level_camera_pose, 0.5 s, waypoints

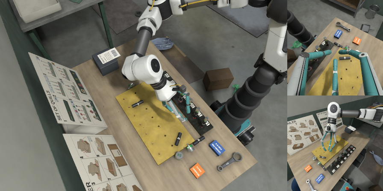R 143 776 344, 52 82 -25, -73 28 -62, 28, tips 0 -21 200, 17 10 200, -17 10 200. Base. Camera 946, -3 87 50, 100 4 0
R536694336552582475427528438028t500500500i500500500m500500500 B500500500

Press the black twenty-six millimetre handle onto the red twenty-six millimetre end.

R534718326503600498460499408028
